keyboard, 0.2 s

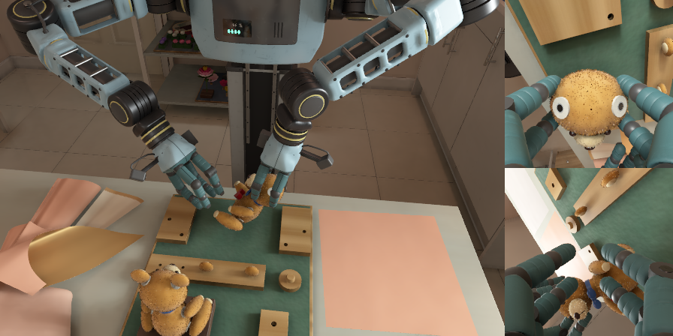R -86 528 519, 60 70 -39, -44 70 56, 22, tips 18 -19 131, 19 19 131, -19 19 131, -19 -19 131. L 35 536 549, -22 98 1, -35 -7 -93, 47, tips 20 31 130, 19 -32 130, -19 -33 131, -19 32 131. Base. Camera 676, 0 66 75, 100 0 0

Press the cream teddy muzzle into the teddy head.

R> a20 f5 s17 i10 e11 j6 x1 L> a10 r1 w2 k5 e11 l3 x15
